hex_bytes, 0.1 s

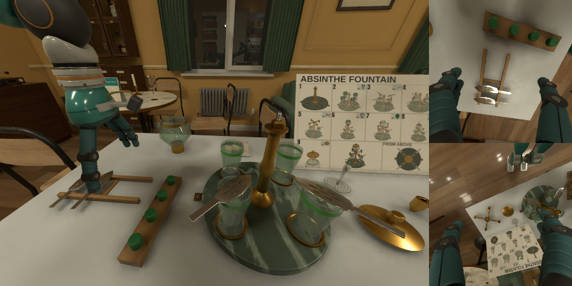R 343 -157 17, 0 100 0, -91 0 42, 126, tips 0 -75 146, 12 74 147, -12 74 147. L -214 184 252, 0 100 0, 7 0 -100, 126, tips 0 75 146, 12 -74 146, -12 -74 147. Base. Head 25 30. Camera 302, 0 50 87, 100 0 0

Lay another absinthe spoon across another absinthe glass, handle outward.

8008008008008008000008008008008008008008008008006F67DF8947E7803870000800800800800800800800800800800800800800800
